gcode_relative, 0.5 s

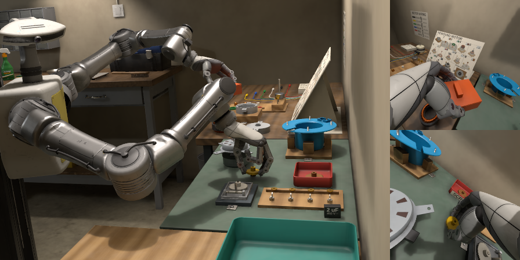R 679 -305 27, 0 0 -100, 93 -37 0, 31, tips 15 27 134, 26 74 136, 7 74 135, -11 43 69. L 690 147 193, 30 -60 -74, -89 -45 0, 67, tips 12 -9 134, 25 -92 135, 7 -93 135, -11 -93 131. Camera 399 -1540 496, 10 96 -26, 99 -12 -8

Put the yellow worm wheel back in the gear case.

T1 G91 G1 X-39.6 Y-66.0 Z40.5 A0.0 B0.0 C0.0 S16.5
T1 M100 (thumb) 0.3 -1.2 0.7
T1 M100 (index) -0.2 -1.1 -0.2
T1 M100 (ring) 0.0 1.1 -5.3
T2 G91 G1 X0.0 Y0.0 Z0.0 A0.0 B0.0 C0.0 S52.8
